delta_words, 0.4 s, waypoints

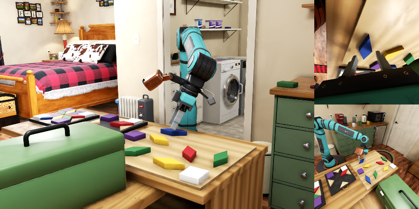R 51 314 1090, -45 89 -2, 4 0 -100, 54. Camera 1250, 0 22 98, 100 2 0

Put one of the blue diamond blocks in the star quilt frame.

R down 13 near 1
